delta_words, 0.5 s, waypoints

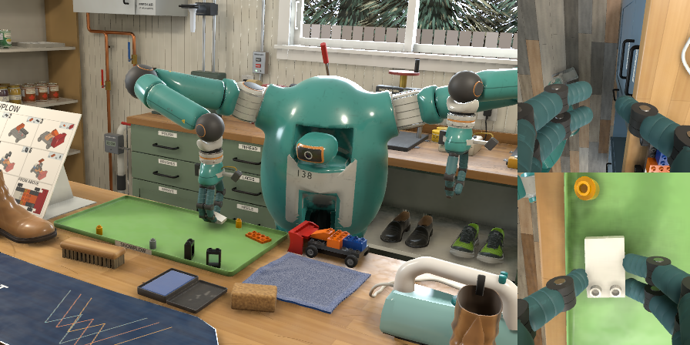R -100 504 1427, 4 99 12, -36 12 -92, 25, tips 0 -20 145, 12 22 146, -12 22 147. L 459 369 1268, 0 100 0, -50 0 -87, 18, tips 0 18 146, 12 -18 147, -12 -16 147. Base. Camera 541, 1 26 96, 100 -4 0

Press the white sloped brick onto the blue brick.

R right 75 up 57 near 42 tipnear 1 cw 2 close 15t500526488i500477491m500476491 L right 0 open 1t500500500i500500500m500500499
